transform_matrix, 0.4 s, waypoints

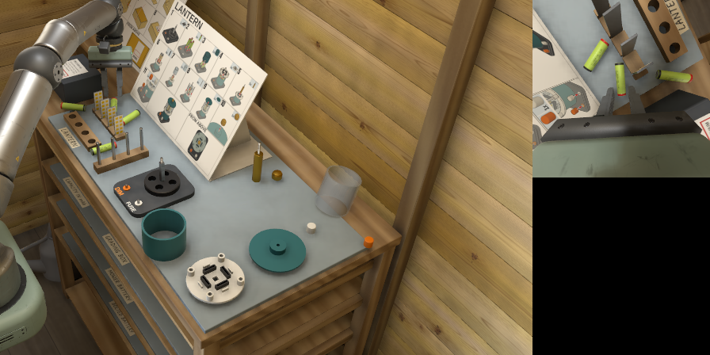R 537 436 55, -12 -24 -96, -89 46 0, 25. Camera -62 -975 1100, 48 58 -66, 81 -58 8
matrix: -0.447 -0.886 -0.124 0.537 -0.852 0.464 -0.245 0.436 0.274 -0.004 -0.962 0.055; gripper: 0.025

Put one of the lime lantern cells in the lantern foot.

matrix: -0.454 -0.882 -0.126 0.538 -0.848 0.471 -0.243 0.436 0.274 -0.004 -0.962 0.028
